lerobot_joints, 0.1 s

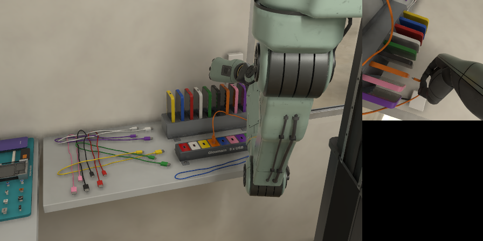R joints 96 21 100 39 -52 -107, 94 -728 1053, -23 -92 -33, 96 -27 8, 0, tips 21 50 129, 25 63 131, 8 55 73, -14 52 66. Torso joints 645. Camera 285 672 1612, -2 -88 -47, -100 2 -1
{"j1.pos": 96.3, "j2.pos": 21.0, "j3.pos": 100.0, "j4.pos": 38.6, "j5.pos": -52.0, "j6.pos": -107.5, "grip.pos": 0, "thumb_x.pos": 21.4, "thumb_y.pos": 49.5, "thumb_z.pos": 129.0, "index_x.pos": 25.0, "index_y.pos": 62.5, "index_z.pos": 131.5, "middle_x.pos": 8.1, "middle_y.pos": 54.9, "middle_z.pos": 73.3, "ring_x.pos": -13.7, "ring_y.pos": 52.4, "ring_z.pos": 65.8, "t1.pos": 645.1}

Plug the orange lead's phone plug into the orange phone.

{"j1.pos": 96.4, "j2.pos": 22.1, "j3.pos": 99.8, "j4.pos": 37.2, "j5.pos": -54.7, "j6.pos": -104.7, "grip.pos": 0, "thumb_x.pos": 24.5, "thumb_y.pos": 64.5, "thumb_z.pos": 120.0, "index_x.pos": 28.0, "index_y.pos": 47.5, "index_z.pos": 121.4, "middle_x.pos": 8.1, "middle_y.pos": 54.9, "middle_z.pos": 73.9, "ring_x.pos": -13.6, "ring_y.pos": 52.5, "ring_z.pos": 65.5, "t1.pos": 645.0}
